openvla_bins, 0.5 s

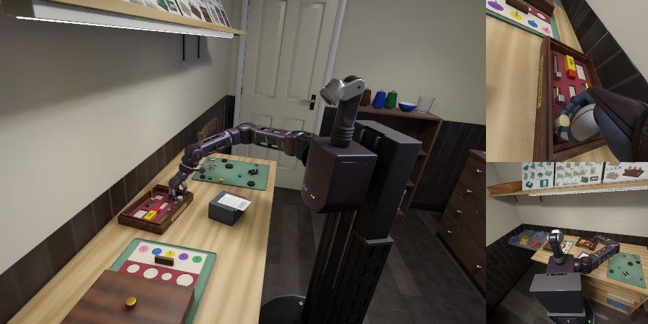R -269 151 1179, 4 88 48, -81 31 -50, 16, tips 13 24 105, 20 53 106, 5 53 105, -8 35 49, -18 35 44. Base. Camera 669, 8 -91 -41

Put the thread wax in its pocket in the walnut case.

128 128 128 128 128 128 97 128 120 129 128 137 129 128 136 128 128 129 130 128 126 130 128 128 128
